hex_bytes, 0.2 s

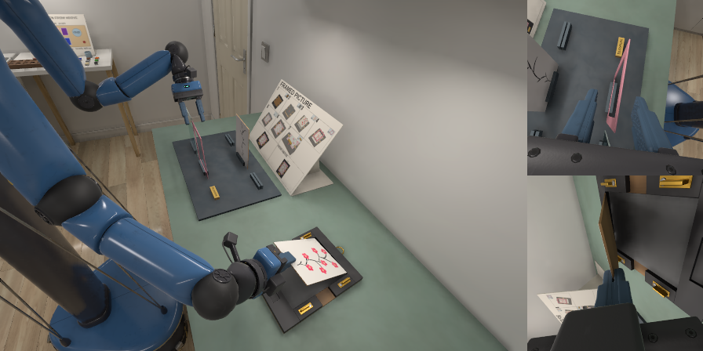R 85 521 305, 64 50 58, -41 86 -30, 1. L -220 418 772, 27 81 -51, -90 2 -44, 44. Base. Camera 624, 4 65 76, 100 -5 0

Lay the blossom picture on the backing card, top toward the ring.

80282481B815809896FFF7FB80D95D7CB7F2809B44800800800
